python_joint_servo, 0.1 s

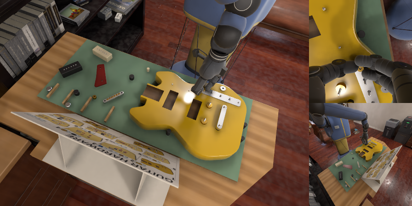R joints 118 4 -107 107 -68 22 21, 622 170 62, 1 0 -100, -99 15 -1, 0, tips 0 -15 160, 15 -1 155, -15 13 161. Torso joints 550. Base. Camera 1154 244 716, -47 -24 -85, -56 82 8
arm.servo_j([2.057, 0.079, -1.864, 1.866, -1.191, 0.382, 0.375])
arm.gripper.move(0.000)
arm.move_thumb(0.000, -0.015, 0.160)
arm.move_index(0.015, -0.001, 0.155)
arm.move_middle(-0.015, 0.013, 0.161)
torso.move(0.550)
base.move(0.000, 0.000, 0.000)

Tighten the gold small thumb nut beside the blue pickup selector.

arm.servo_j([2.046, 0.082, -1.855, 1.869, -1.203, 0.373, 0.549])
arm.move_thumb(0.000, 0.001, 0.149)
arm.move_index(0.015, -0.003, 0.153)
arm.move_middle(-0.015, -0.003, 0.153)
